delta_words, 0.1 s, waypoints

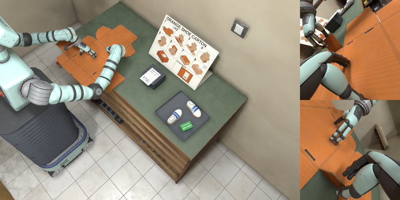R -198 1445 1106, 12 97 22, -70 -7 71, 25, tips 13 8 104, 18 45 106, 4 47 105. L -368 1490 1125, 4 100 0, -97 4 25, 81, tips 13 11 102, 18 -89 104, 3 -90 105. Base. Camera 1503, 3 88 47, 100 -4 0

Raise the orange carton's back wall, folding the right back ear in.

R left 4 up 2 away 3 tipnear 2 ccw 2 tipright 4 close 12t500510499i500493498m500496500 L down 11 tipleft 1 close 8t501494501i500500500m499500502 B500500500
